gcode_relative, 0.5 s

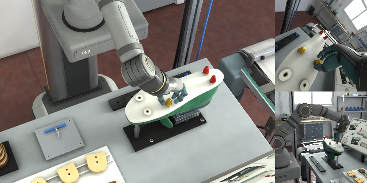R 527 62 199, 0 0 -100, 9 100 0, 22, tips 13 22 104, 20 56 105, 5 57 105. Base. Camera 1104 -370 1223, -51 29 -81, 44 90 5

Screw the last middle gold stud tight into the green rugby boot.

G91 G1 X0.3 Y-1.0 Z-0.1 A-0.2 B0.0 C19.4 S22.3
